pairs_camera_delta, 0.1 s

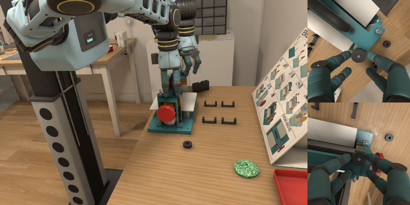R 57 -42 746, 11 88 46, -4 46 -89, 28, tips 19 -22 131, 19 22 131, -19 22 131, -19 -22 131. L 131 -127 894, 10 89 45, -39 -38 83, 28, tips 19 22 131, 19 -22 131, -19 -22 131, -19 23 131. Base. Camera 1257, -10 -88 -46

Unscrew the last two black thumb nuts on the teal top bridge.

R: position x=-1 y=+0 z=+1 rotation rx=+0.5 ry=+4.4 rz=+2.3 grip=-4 thumb thumb_x=+0 thumb_y=+2 thumb_z=+0 index index_x=+0 index_y=-2 index_z=+0 middle middle_x=+0 middle_y=-2 middle_z=+0 ring ring_x=+0 ring_y=+1 ring_z=+0 | L: position x=+1 y=+1 z=-1 rotation rx=+0.5 ry=+4.4 rz=+2.4 grip=-4 thumb thumb_x=+0 thumb_y=-2 thumb_z=+0 index index_x=+0 index_y=+1 index_z=+0 middle middle_x=+0 middle_y=+2 middle_z=+0 ring ring_x=+0 ring_y=-2 ring_z=+0 | base forward=+0 left=+0 turn_left=+0.0
